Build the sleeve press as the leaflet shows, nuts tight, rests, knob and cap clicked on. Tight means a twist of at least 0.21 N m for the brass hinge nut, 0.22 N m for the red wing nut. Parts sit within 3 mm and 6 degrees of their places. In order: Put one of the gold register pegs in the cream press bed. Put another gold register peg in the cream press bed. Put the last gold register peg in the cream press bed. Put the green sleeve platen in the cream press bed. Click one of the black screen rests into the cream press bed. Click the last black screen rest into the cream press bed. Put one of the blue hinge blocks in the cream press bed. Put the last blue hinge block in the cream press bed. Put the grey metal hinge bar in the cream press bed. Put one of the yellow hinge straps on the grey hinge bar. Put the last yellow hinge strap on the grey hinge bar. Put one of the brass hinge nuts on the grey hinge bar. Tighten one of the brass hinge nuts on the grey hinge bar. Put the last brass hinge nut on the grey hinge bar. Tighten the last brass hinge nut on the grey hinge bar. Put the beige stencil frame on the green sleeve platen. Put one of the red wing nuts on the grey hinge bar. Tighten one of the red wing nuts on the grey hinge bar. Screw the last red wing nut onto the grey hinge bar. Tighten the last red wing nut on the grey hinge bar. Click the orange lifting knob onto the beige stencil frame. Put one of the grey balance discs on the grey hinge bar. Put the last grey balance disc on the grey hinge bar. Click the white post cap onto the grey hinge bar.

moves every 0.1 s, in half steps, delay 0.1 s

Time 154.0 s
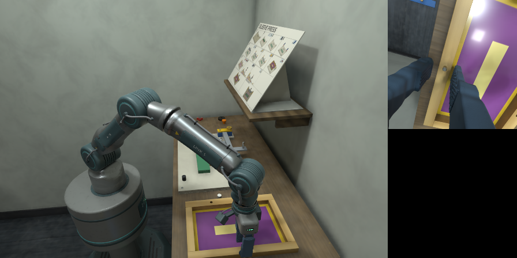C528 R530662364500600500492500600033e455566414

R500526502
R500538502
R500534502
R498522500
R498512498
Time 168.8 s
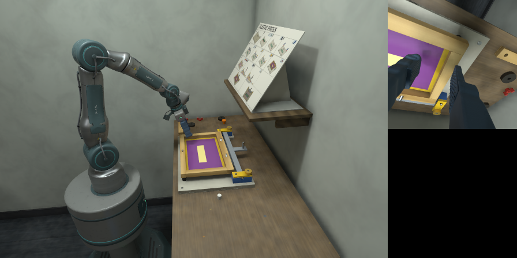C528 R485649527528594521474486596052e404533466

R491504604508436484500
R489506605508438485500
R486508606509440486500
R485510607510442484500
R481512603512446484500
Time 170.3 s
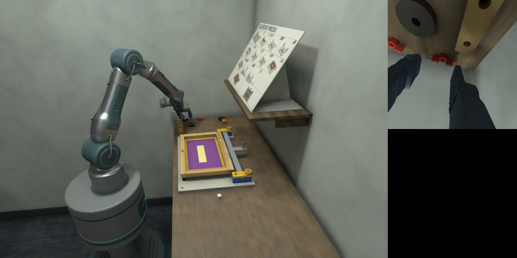C528 R471661596500577564400501499052e426548499

hold
R498514510
R498530522500498502500
R498534526
R500524520
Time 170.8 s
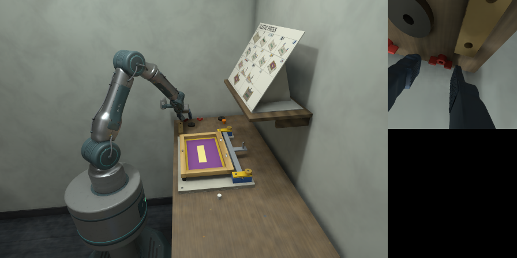C528 R471666600499577564400500498052e429551503

R501512510
R502502504
R502498500
hold
R500498498500500500485
hold
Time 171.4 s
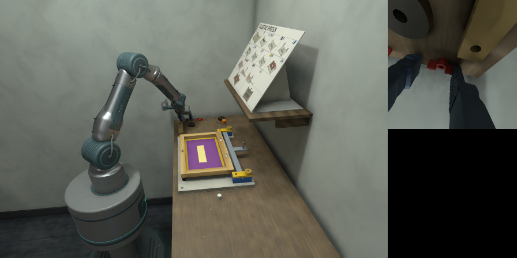C528 R471668602499576564400500498052e430553505

R498498498
hold
hold
hold
R498498498500500500494
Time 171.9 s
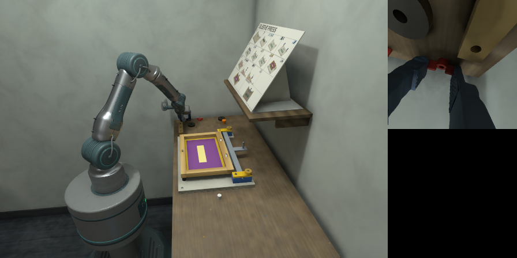C528 R471668602499576564400500498041e430553505

hold
hold
R500484496500502500500
R503472488500504500500
R515462464500510500500
R528462436502516500500
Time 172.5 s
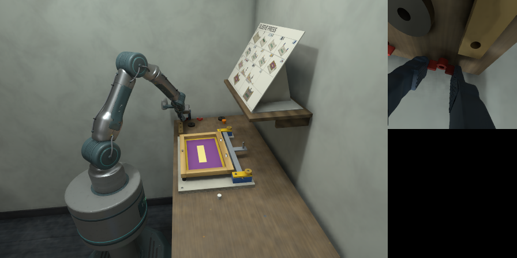C528 R472665600500577564400500500041e428550502

R540462410500520500500
R548464393500520500500
R551468386498520501500
R551472384497518499500
R549474385497518499500
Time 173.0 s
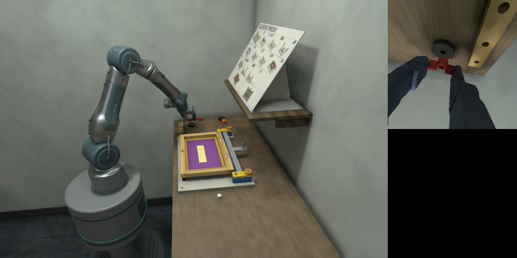C528 R482657579509576564401499516041e426543488

R550476383498518501500
R551478383498518501500
R552480381497518499500
R550482383499518498500
R550482383499518498500
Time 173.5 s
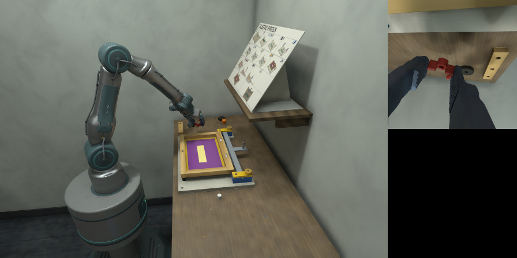C528 R497651546520577561405499532041e421537471

R550486383498518501500
R552486381497518500500
R553488382497518500500
R553490382499518499500
R552492382500518500500
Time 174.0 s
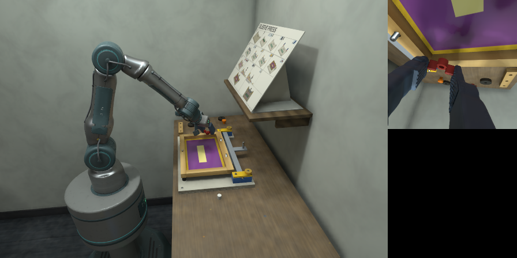C528 R509648519528577558411499545041e421536464

R554492381500520500500
R555492381497520500500
R552494383497520501500
R546496396498518499500
R540498414498516499500
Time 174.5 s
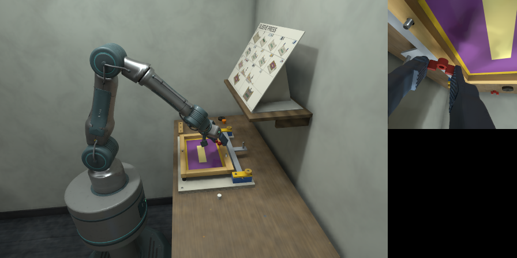C528 R524646486538577552420499560041e425538455

R525506445498510499500
R513512473498506499500
R502510492
R498504499
hold
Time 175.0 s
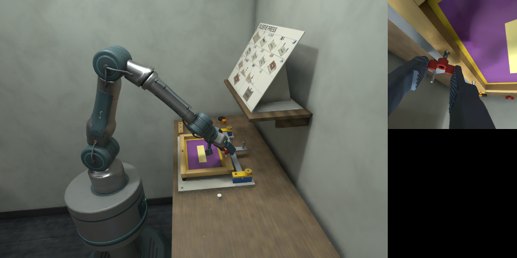C528 R529648476542577549424499565041e428539452

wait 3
R499496502
hold
hold
R499498502
hold
hold
R496500502
R496502505
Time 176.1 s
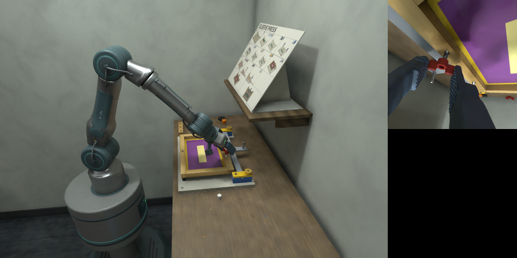C528 R529648476542577548424500565041e428539453

R497504503
R499508502
R498510499
R497498500
hold
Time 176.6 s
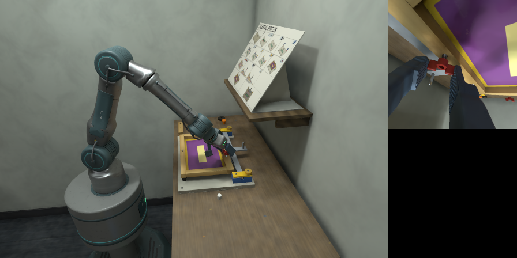C528 R529651476542577548424500565041e429539453

hold
hold
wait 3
R498492499
R498486499
hold
